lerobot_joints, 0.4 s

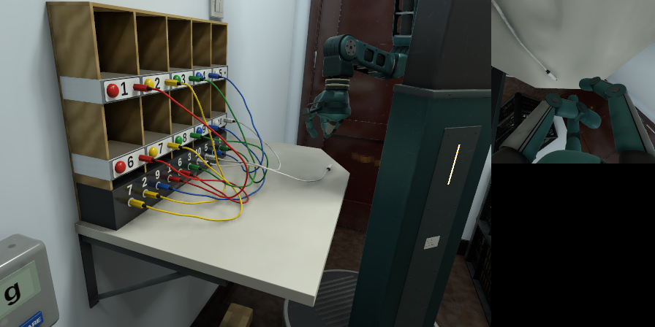R joints -98 -17 120 10 -98 116, 101 181 107, 47 -13 -88, 84 -25 48, 30, tips 0 30 106, 17 10 152, -18 10 152. Torso joints 801. Base. Camera -676 713 353, 87 -34 -35, -35 -94 4
{"j1.pos": -97.9, "j2.pos": -17.4, "j3.pos": 120.3, "j4.pos": 10.0, "j5.pos": -97.6, "j6.pos": 116.2, "grip.pos": 20, "thumb_x.pos": 0.0, "thumb_y.pos": 29.9, "thumb_z.pos": 106.0, "index_x.pos": 17.5, "index_y.pos": 10.1, "index_z.pos": 152.1, "middle_x.pos": -17.6, "middle_y.pos": 10.2, "middle_z.pos": 152.5, "t1.pos": 800.9, "forward.pos": 0.0, "left.pos": 0.0, "turn_left.pos": 0.0}

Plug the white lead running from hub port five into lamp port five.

{"j1.pos": -98.1, "j2.pos": -15.7, "j3.pos": 106.7, "j4.pos": 3.7, "j5.pos": -86.0, "j6.pos": 144.8, "grip.pos": 20, "thumb_x.pos": 0.0, "thumb_y.pos": 29.8, "thumb_z.pos": 106.0, "index_x.pos": 17.5, "index_y.pos": 9.8, "index_z.pos": 152.2, "middle_x.pos": -17.8, "middle_y.pos": 10.5, "middle_z.pos": 152.4, "t1.pos": 800.9, "forward.pos": 0.0, "left.pos": 0.0, "turn_left.pos": 0.0}
